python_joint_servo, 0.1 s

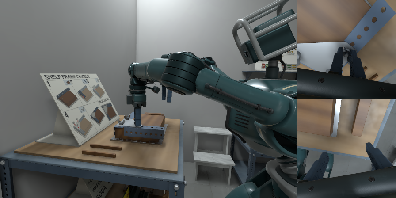R joints 142 48 -124 103 -57 91 21, 418 -247 997, 0 0 -100, 41 -91 0, 80. L joints 111 11 -101 72 -68 90 -96, 509 23 934, 0 0 -100, -42 91 0, 15. Torso joints 249. Base. Camera 337 688 1133, 19 -97 -15, -98 -19 2
right.servo_j([2.480, 0.838, -2.169, 1.801, -0.994, 1.581, 0.369])
right.gripper.move(0.080)
left.servo_j([1.945, 0.195, -1.766, 1.255, -1.183, 1.578, -1.682])
left.gripper.move(0.015)
torso.move(0.249)
base.move(0.000, 0.000, 0.000)

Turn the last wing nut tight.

left.servo_j([1.946, 0.198, -1.765, 1.261, -1.190, 1.572, -1.695])
left.gripper.move(0.032)
